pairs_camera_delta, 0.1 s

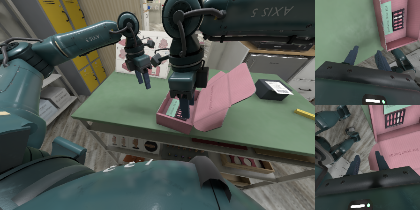R 89 7 305, 22 75 62, 43 -64 63, 45. L -59 -96 464, 15 72 68, 60 48 -65, 53. Base. Head 21 46. Camera 1285, 0 -70 -71

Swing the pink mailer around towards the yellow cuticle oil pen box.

R: position x=-17 y=+7 z=+53 rotation rx=+0.0 ry=-0.6 rz=-2.1 | L: position x=-45 y=+0 z=-13 rotation rx=-0.5 ry=+7.1 rz=+3.6 | base forward=+0 left=+0 turn_left=+0.0
